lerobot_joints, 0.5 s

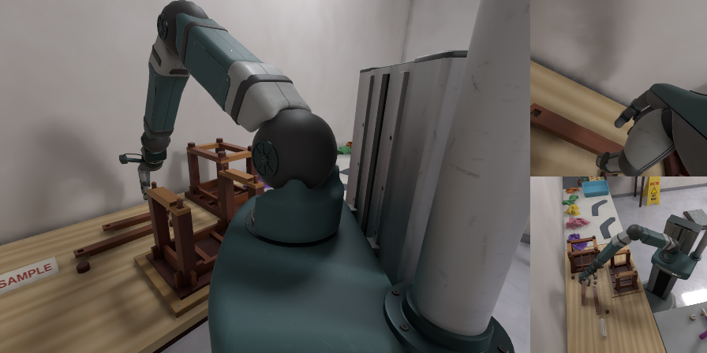R joints 45 51 90 2 15, 547 -449 919, 13 9 -99, 55 -83 0, 26, tips 15 18 124, 15 76 125, 7 43 74. Torso joints 701. Base. Camera 78 344 1267, 6 -94 -33, -100 -6 0
{"j1.pos": 44.7, "j2.pos": 50.6, "j3.pos": 89.6, "j4.pos": 1.9, "j5.pos": 14.8, "grip.pos": 27, "thumb_x.pos": 14.9, "thumb_y.pos": 18.2, "thumb_z.pos": 124.2, "index_x.pos": 15.3, "index_y.pos": 75.7, "index_z.pos": 125.4, "middle_x.pos": 6.6, "middle_y.pos": 43.1, "middle_z.pos": 73.7, "t1.pos": 700.7, "forward.pos": 0.0, "left.pos": 0.0, "turn_left.pos": 0.0}

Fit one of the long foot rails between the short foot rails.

{"j1.pos": 43.3, "j2.pos": 63.7, "j3.pos": 75.5, "j4.pos": 3.4, "j5.pos": 5.0, "grip.pos": 28, "thumb_x.pos": 15.0, "thumb_y.pos": 17.8, "thumb_z.pos": 124.2, "index_x.pos": 15.3, "index_y.pos": 75.8, "index_z.pos": 125.3, "middle_x.pos": 6.6, "middle_y.pos": 43.2, "middle_z.pos": 72.9, "t1.pos": 700.7, "forward.pos": 0.1, "left.pos": 0.0, "turn_left.pos": 0.0}
